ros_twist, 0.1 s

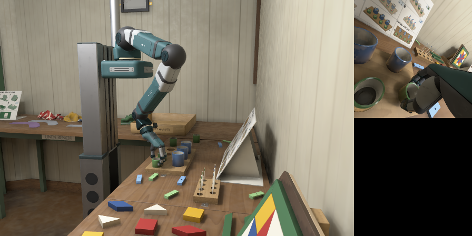R 218 -119 46, 0 0 -100, 75 -66 0, 39, tips 16 17 125, 22 71 125, 4 71 126. Base. Camera 444 -1296 456, -11 98 -17, 99 11 0

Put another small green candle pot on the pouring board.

twist: {linear: {x: 0.000, y: 0.000, z: 0.000}, angular: {x: 0.00, y: 0.00, z: 0.00}}
gripper: {position: 0.045}
thumb: {thumb_x: 0.000, thumb_y: -0.022, thumb_z: 0.001}
index: {index_x: 0.004, index_y: 0.025, index_z: 0.000}
middle: {middle_x: -0.001, middle_y: 0.024, middle_z: 0.001}
cmd_vel: {linear: {x: 0.000, y: 0.000}, angular: {z: 0.00}}
